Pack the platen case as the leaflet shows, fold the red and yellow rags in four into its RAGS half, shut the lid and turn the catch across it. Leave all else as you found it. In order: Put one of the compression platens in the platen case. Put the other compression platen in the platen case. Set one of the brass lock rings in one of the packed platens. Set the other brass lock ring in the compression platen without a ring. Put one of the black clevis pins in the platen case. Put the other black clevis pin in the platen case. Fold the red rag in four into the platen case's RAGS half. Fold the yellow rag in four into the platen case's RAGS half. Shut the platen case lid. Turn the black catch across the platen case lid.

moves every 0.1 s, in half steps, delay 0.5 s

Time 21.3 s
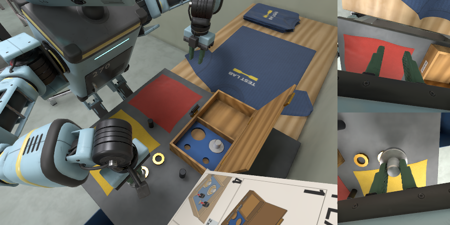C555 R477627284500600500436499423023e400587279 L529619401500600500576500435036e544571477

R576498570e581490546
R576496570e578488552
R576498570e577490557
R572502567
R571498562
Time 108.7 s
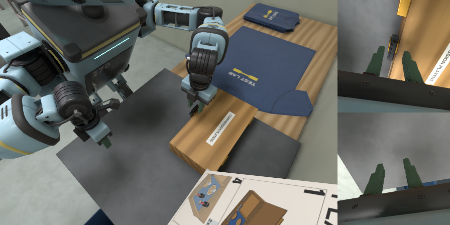C555 R445631311500600500577500436036e377590278 L525634346500600500576500435035e541588422

hold
hold
hold
hold
hold
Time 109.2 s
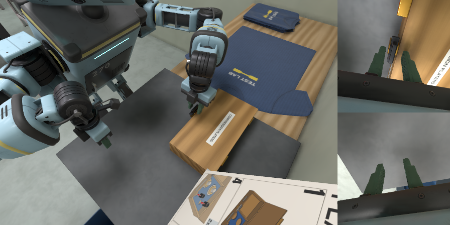C555 R445631311500600500577500436036e377590279 L525635346500600500576500435023e541589422

hold
L502500499500468502500
L504498499500436502500
L504498499500416500500
L502498499500404500500
L502498499500398500500
L502498500500398500500
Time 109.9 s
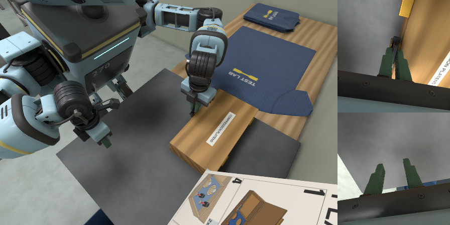C555 R445630311500600500577500436036e377590278 L524635346500600500578500438008e541589422

L500498500500402500500
L500498500500410500500e500492500
L500498500500426500500
L498498500500444500500
L499498498500470500500
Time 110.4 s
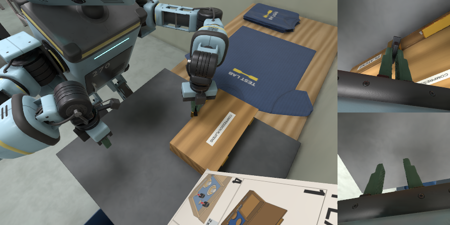C555 R445630311500600500577500436036e377590278 L525635346500600500598500518008e541589422

hold
hold
L499498498500498500527
hold
L498500500
